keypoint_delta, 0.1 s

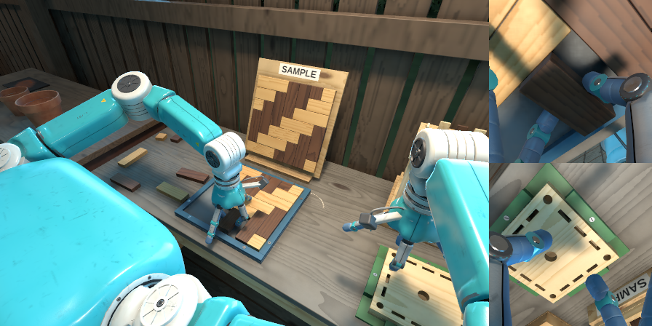R 259 438 299, 0 100 0, 55 0 84, 43, tips 0 -28 123, 93 0 112, 0 28 123, -94 0 110. L -56 554 492, 0 100 1, 82 1 -57, 31, tips 0 22 124, 85 0 118, 0 -23 124, -87 0 116. Base. Camera 588, -2 60 80, 100 4 0

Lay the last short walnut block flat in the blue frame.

R500500500502500504498500497t500500500i503500497m500501500r498500498 L500505500489500509513501493t500494498i504500497m500509496r498500499 B500500500
